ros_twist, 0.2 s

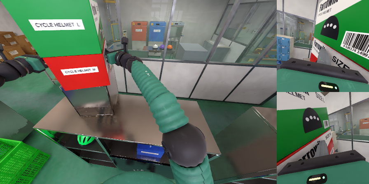R 689 187 1771, 77 64 0, 64 -77 1, 0. L 630 443 1772, 96 -28 0, -28 -96 0, 0. Base. Head 0 41. Camera 121 5 1946, 75 0 -66, 0 -100 0

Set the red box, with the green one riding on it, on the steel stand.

right_twist: {linear: {x: -0.012, y: 0.203, z: 0.001}, angular: {x: 0.00, y: -0.01, z: 0.07}}
right_gripper: {position: 0.000}
left_twist: {linear: {x: -0.033, y: 0.198, z: 0.001}, angular: {x: 0.03, y: 0.03, z: 0.05}}
left_gripper: {position: 0.000}
cmd_vel: {linear: {x: 0.000, y: 0.000}, angular: {z: 0.00}}
head: {pan: 0.00, tilt: 0.00}
